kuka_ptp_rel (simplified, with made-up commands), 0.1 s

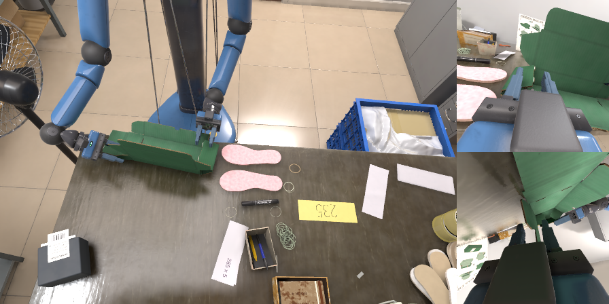R joints 16 20 63 58 -99 91, 532 -149 60, 1 87 -49, -97 13 21, 37. L joints -17 -23 90 -154 -28 158, 467 146 83, 99 -9 6, -9 -100 4, 41. Torso joints 659. Base. Camera 980 226 973, -47 1 -88, -6 100 5

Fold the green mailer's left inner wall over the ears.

R: PTP_REL {A1 0.70, A2 -0.88, A3 3.96, A4 -2.90, A5 -1.96, A6 1.28}
L: PTP_REL {A1 0.05, A2 -0.02, A3 0.01, A4 -0.15, A5 0.00, A6 0.15}
L: GRIP(40.4)
